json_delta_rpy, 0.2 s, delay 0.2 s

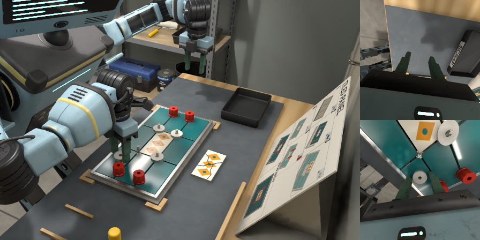R 419 -113 52, 0 0 -100, 93 -38 0, 46. L 433 347 121, 1 1 -100, 100 -8 1, 47. Base. Camera 874 -727 666, -34 76 -55, 90 44 4

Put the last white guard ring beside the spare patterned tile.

{"right": {"position": {"x": -0.1, "y": 0.0, "z": -0.5}, "rotation": {"roll": 0.1, "pitch": -0.4, "yaw": 0.5}, "grip": 0.05}}
